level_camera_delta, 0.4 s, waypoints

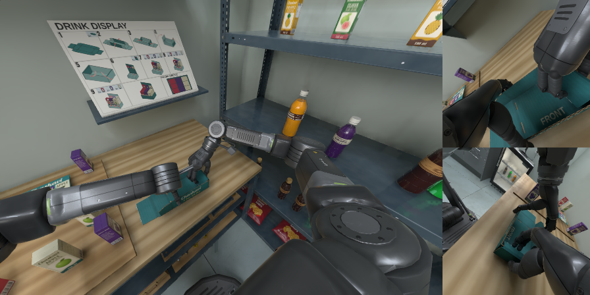R -77 516 397, 0 100 0, -79 0 -61, 30, tips 15 30 124, 24 76 125, 7 76 125, -10 40 66, -21 39 59. L -188 510 327, 0 100 0, 61 -1 -80, 96, tips 15 22 117, 21 -116 118, 4 -116 120, -12 -117 116, -28 -112 97. Base. Head -34 40. Camera 548, 1 66 75, 100 -2 0

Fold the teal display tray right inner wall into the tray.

R502498502493500511470t505536483i498479495m499481494r500500497l501500497 L500500500t500500500i500500500m500501500r500500500l500498498 B500500500
